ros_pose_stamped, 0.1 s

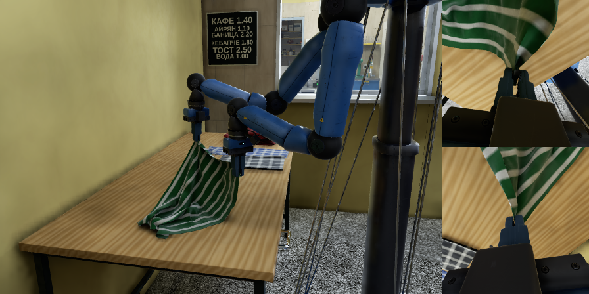R 596 -122 1039, 3 0 -100, 71 70 3, 2. L 388 63 965, 1 1 -100, -76 -65 -1, 11. Base. Camera 156 1236 1359, 23 -94 -25, -97 -24 -2
right_pose: {position: {x: 0.5961, y: -0.1223, z: 1.0388}, orientation: {x: 0.387, y: 0.922, z: 0.008, w: 0.013}}
right_gripper: {position: 0.0023}
left_pose: {position: {x: 0.3882, y: 0.0634, z: 0.9648}, orientation: {x: -0.907, y: 0.420, z: -0.002, w: 0.004}}
left_gripper: {position: 0.0114}
base: {forward: 0.0000, left: 0.0000, turn_left: 0.000}

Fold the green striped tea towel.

right_pose: {position: {x: 0.5959, y: -0.1223, z: 1.0528}, orientation: {x: 0.388, y: 0.922, z: 0.008, w: 0.013}}
right_gripper: {position: 0.0000}
left_pose: {position: {x: 0.3879, y: 0.0633, z: 0.9789}, orientation: {x: -0.907, y: 0.421, z: -0.002, w: 0.004}}
left_gripper: {position: 0.0071}
base: {forward: 0.0000, left: 0.0001, turn_left: 0.000}
